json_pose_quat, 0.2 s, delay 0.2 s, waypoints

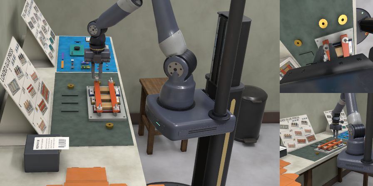R 327 -273 75, -1 1 -100, -97 24 1, 19. Base. Camera 871 1489 900, -36 -82 -44, -93 36 7
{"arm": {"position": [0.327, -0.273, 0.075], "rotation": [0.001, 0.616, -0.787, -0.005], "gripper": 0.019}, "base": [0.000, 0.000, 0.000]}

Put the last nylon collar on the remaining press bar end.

{"arm": {"position": [0.327, -0.272, 0.072], "rotation": [0.004, 0.616, -0.788, -0.002], "gripper": 0.010}}
